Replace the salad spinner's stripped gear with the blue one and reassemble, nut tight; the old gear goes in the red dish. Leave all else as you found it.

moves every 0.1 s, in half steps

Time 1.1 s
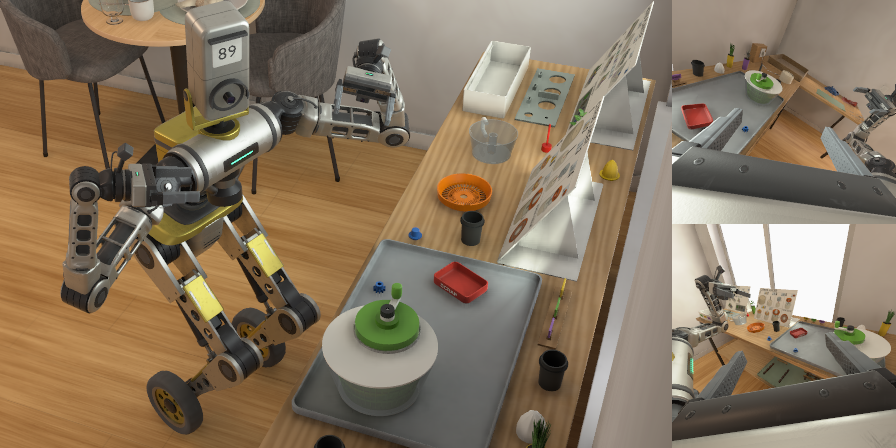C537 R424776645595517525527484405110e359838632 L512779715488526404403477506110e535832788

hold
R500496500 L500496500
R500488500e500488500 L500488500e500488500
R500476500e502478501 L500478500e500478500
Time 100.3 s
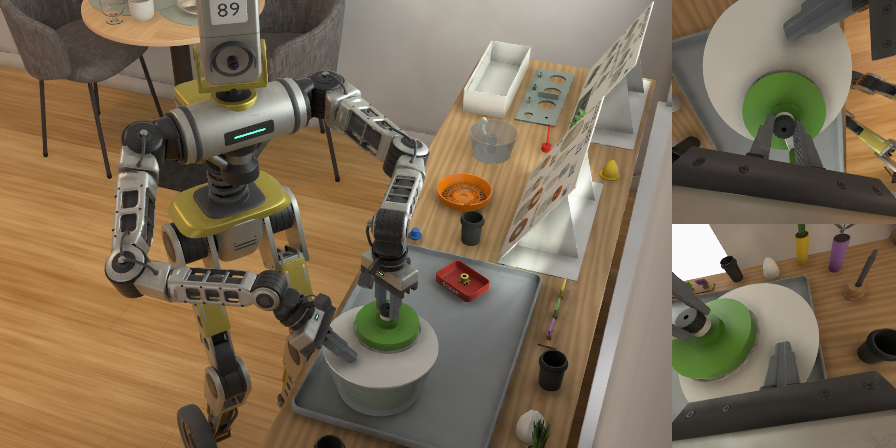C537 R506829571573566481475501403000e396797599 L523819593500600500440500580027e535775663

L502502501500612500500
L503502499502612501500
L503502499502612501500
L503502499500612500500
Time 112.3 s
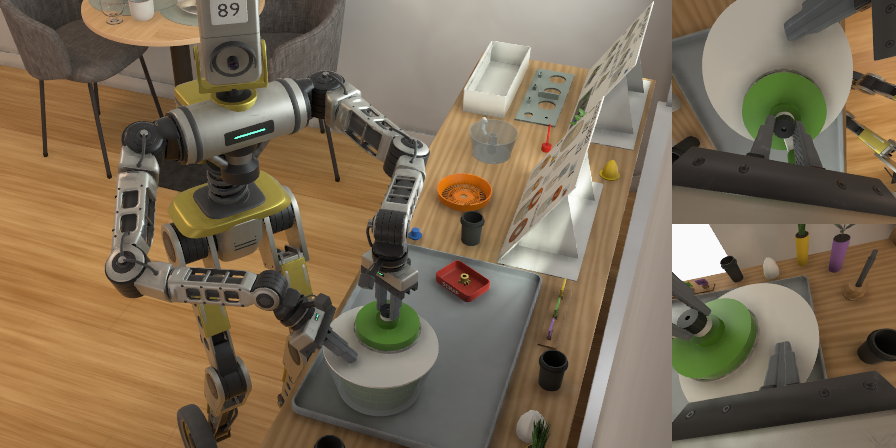C537 R506829571573566481475501403000e396797599 L523819593500600500440500580026e535775663

L500502500500612500500
L500502500502612501500
L500502500502612501500
L500502500500612500500
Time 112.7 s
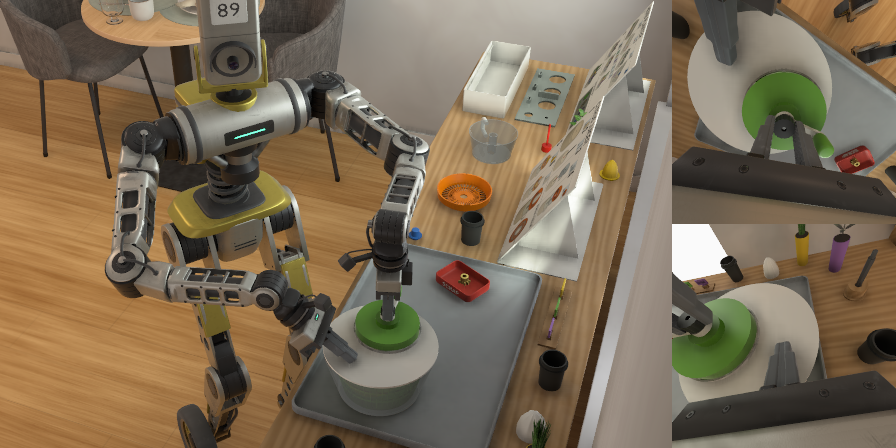C537 R506829571573566481475501403000e396797599 L523819593500600500519500598026e535773663

L500502500500612500500
L500502500500612500500
L500502500500612500500
L501502498500612500500
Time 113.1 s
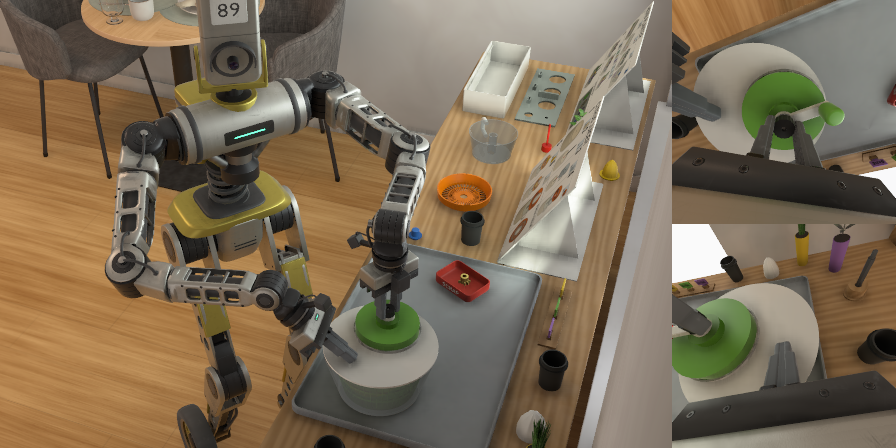C537 R506829571573566481475501403000e396797599 L523819593500600500585500552026e535772664

L501502498500604500500
L501502498500566500500
L500502500500524500500
hold
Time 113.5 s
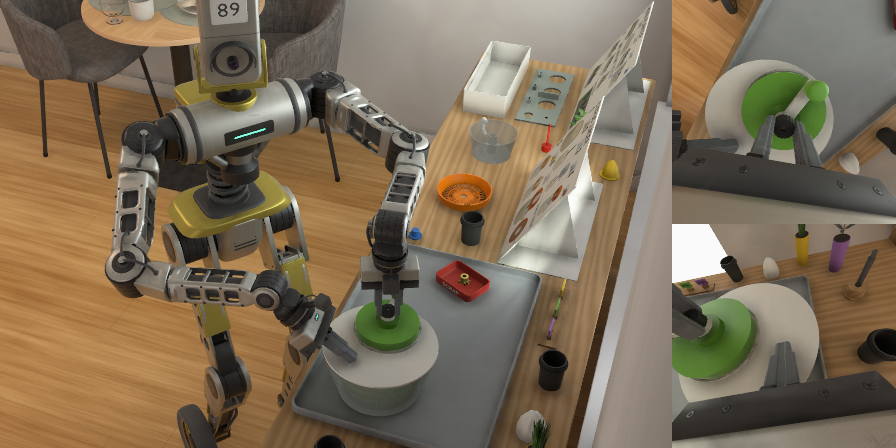C537 R506829571573566481475501403000e396797599 L523820593500600500600500505026e535772664

hold
L501502498500498500510
L501502498502488501500
L501502498500450500500
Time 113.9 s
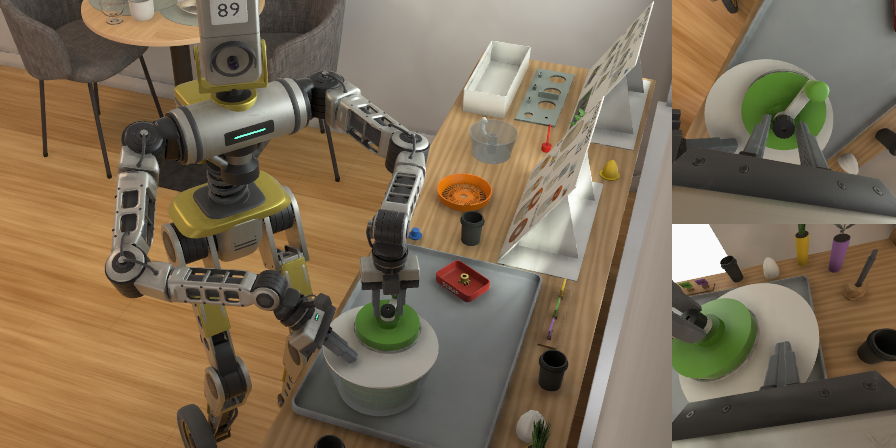C537 R506829571573566481475501403000e396797599 L523820593500600500600500508036e535772663

L500500500500410500500e500510500
L502500501500392500500
L501502498500390500500
L501500498500390500500
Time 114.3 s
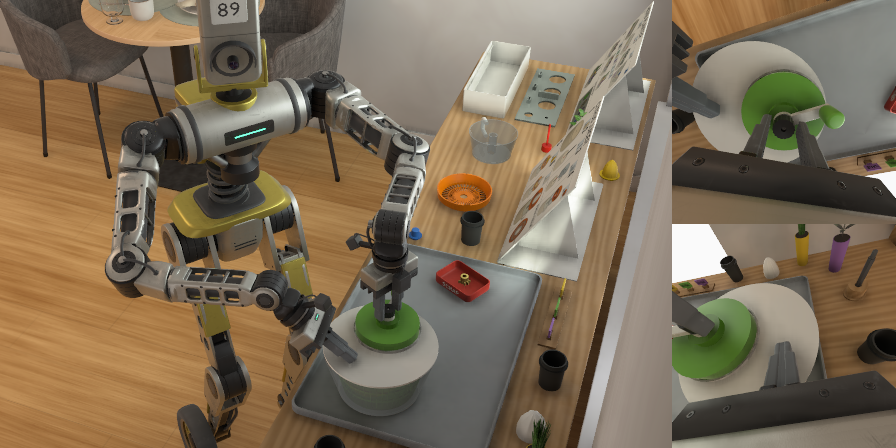C537 R506829571573566481475501403000e396797599 L523820593500600500576500565036e535773663

L500500500500390500500
L500500500500390500500
L501502498502388501500
L501502498502388501500
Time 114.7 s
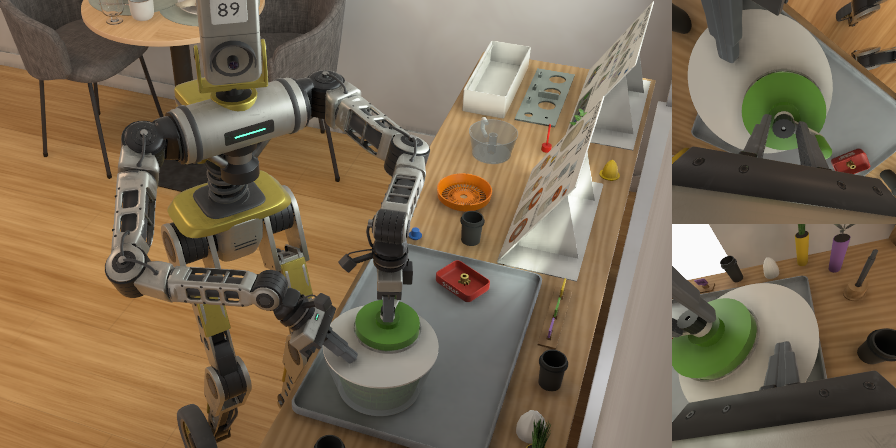C537 R506829571573566481475501403000e396797599 L523820593500600500493500600036e535774663

L501502498500390500500
L500500500500390500500
L500500500500390500500
L501502498501390498500
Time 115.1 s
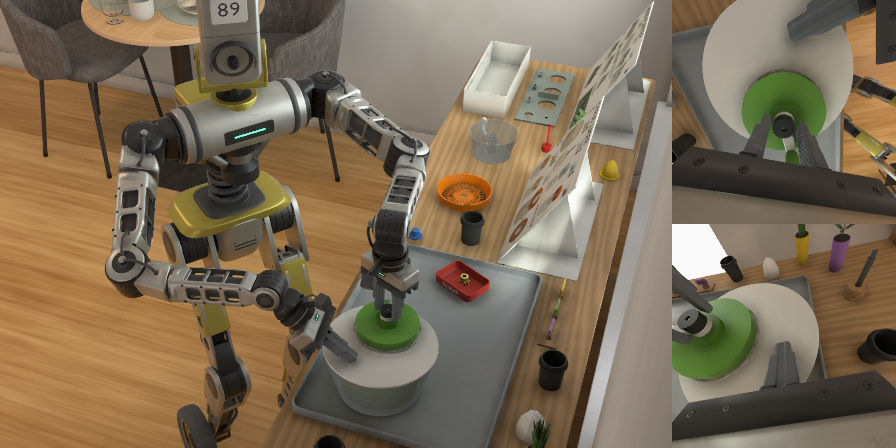C537 R506829571573566481475501403000e396797599 L523819593499600500422500563036e535775663

L501502498502388501500e494514498
L500500500502388501500
L500500500500390500500
L501502498501390498500
